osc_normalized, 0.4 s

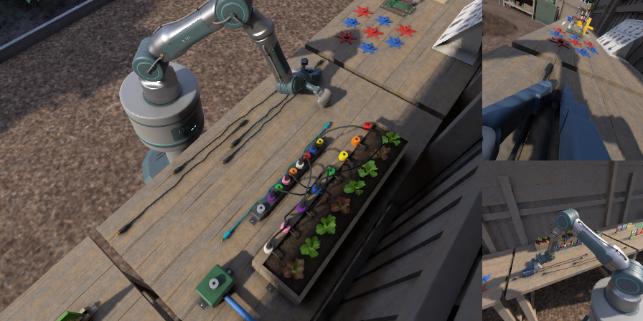R 424 569 20, -5 92 -40, 99 9 9, 19. Base. Camera 944 -373 987, -38 34 -86, 68 73 -1

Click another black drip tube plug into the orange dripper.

[0.002, 0.003, 0.001, -0.002, 0.007, 0.000, 0.78, 0.000, 0.000, 0.000]
